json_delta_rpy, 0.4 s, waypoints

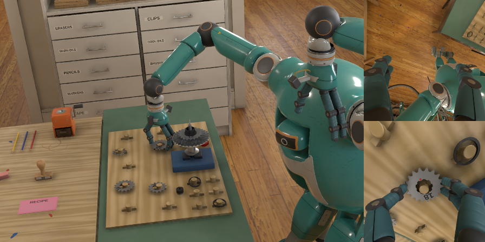R 397 -490 31, -1 2 -100, -50 86 2, 67, tips 0 -43 145, 12 41 146, -12 40 146. L 302 319 470, 0 0 -100, 0 -100 0, 126, tips 0 75 145, 12 -74 147, -12 -74 147. Base. Camera 1024 1226 1092, -34 -81 -47, -90 42 -7

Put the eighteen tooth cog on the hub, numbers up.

{"right": {"position": {"x": -15.6, "y": 46.1, "z": 128.0}, "rotation": {"roll": 0.1, "pitch": 0.1, "yaw": 7.7}, "grip": 0.41, "thumb": {"thumb_x": 0.0, "thumb_y": 8.5, "thumb_z": -0.9}, "index": {"index_x": 0.0, "index_y": -6.4, "index_z": -0.7}, "middle": {"middle_x": 0.0, "middle_y": -6.3, "middle_z": -0.7}}, "left": {"position": {"x": 0.0, "y": 0.4, "z": 0.0}}, "base": {"forward": 0.0, "left": -0.2, "turn_left": 0.0}}
